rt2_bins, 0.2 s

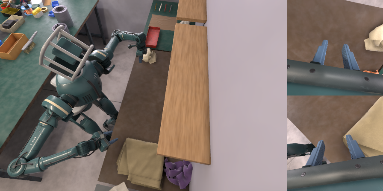R 374 -170 959, 27 72 -64, 94 -35 0, 50. L 234 453 1000, 0 0 -100, -23 97 0, 34. Base. Camera 683 -346 1929, -25 46 -85, 88 47 0

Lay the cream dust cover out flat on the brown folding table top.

0 128 128 128 128 128 128 138 128 128 128 128 128 128 176 122 154 141
